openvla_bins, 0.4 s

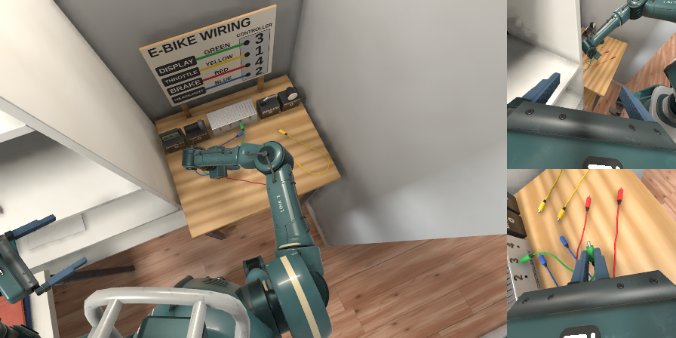R -68 -15 996, 63 9 77, 11 97 -20, 11. L -415 159 568, 58 -40 71, 66 75 -11, 110. Base. Camera 1836, -1 -30 -95

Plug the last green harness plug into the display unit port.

85 125 128 144 97 50 0 128 128 128 128 128 128 255 128 128 128
